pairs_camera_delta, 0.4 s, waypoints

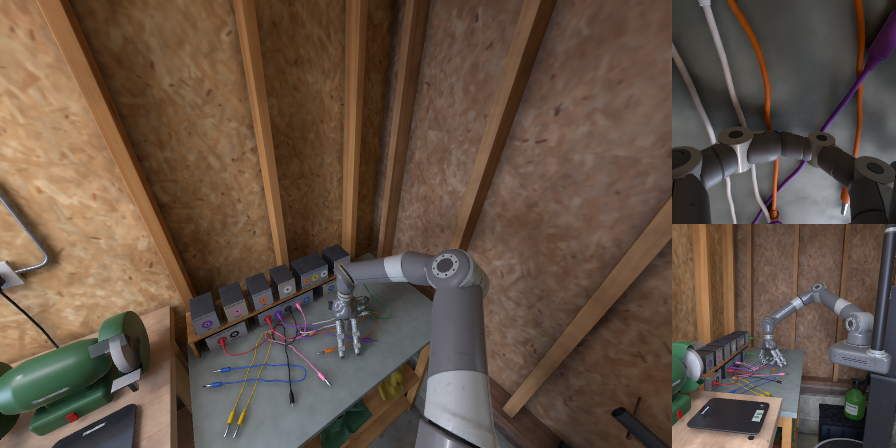R 27 435 929, -5 91 40, 22 40 -89, 0, tips 0 -13 156, 30 112 167, 0 3 159, -30 113 166. Base. Camera 846, 0 -87 -50

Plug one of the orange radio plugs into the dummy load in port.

position x=+40 y=-7 z=+11 rotation rx=-3.0 ry=+7.1 rz=+3.6 thumb thumb_x=+0 thumb_y=+9 thumb_z=-5 index index_x=+0 index_y=-6 index_z=+3 middle middle_x=+0 middle_y=-14 middle_z=-11 ring ring_x=+0 ring_y=-8 ring_z=+5 | base forward=+0 left=+0 turn_left=+0.0
